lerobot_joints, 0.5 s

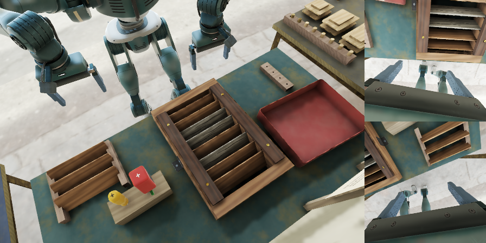R joints 122 39 -108 78 -67 97 -143, 516 -248 279, 0 0 -100, 0 -100 0, 110. L joints 108 37 -97 92 -76 93 -125, 486 169 203, 0 0 -100, 0 -100 0, 110. Torso joints 337. Base. Camera 974 -75 743, -48 11 -87, 36 93 -8
{"right_j1.pos": 121.9, "right_j2.pos": 39.2, "right_j3.pos": -108.5, "right_j4.pos": 78.2, "right_j5.pos": -66.8, "right_j6.pos": 97.4, "right_j7.pos": -143.4, "right_grip.pos": 100, "left_j1.pos": 107.7, "left_j2.pos": 37.4, "left_j3.pos": -96.7, "left_j4.pos": 92.4, "left_j5.pos": -75.9, "left_j6.pos": 93.5, "left_j7.pos": -125.4, "left_grip.pos": 100, "t1.pos": 336.6, "forward.pos": 0.0, "left.pos": 0.0, "turn_left.pos": 0.0}

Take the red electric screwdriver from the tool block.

{"right_j1.pos": 121.8, "right_j2.pos": 39.1, "right_j3.pos": -108.5, "right_j4.pos": 78.1, "right_j5.pos": -66.8, "right_j6.pos": 97.5, "right_j7.pos": -143.5, "right_grip.pos": 100, "left_j1.pos": 107.6, "left_j2.pos": 37.4, "left_j3.pos": -96.7, "left_j4.pos": 92.2, "left_j5.pos": -75.9, "left_j6.pos": 93.5, "left_j7.pos": -125.4, "left_grip.pos": 100, "t1.pos": 336.5, "forward.pos": 130.9, "left.pos": -50.6, "turn_left.pos": 4.8}
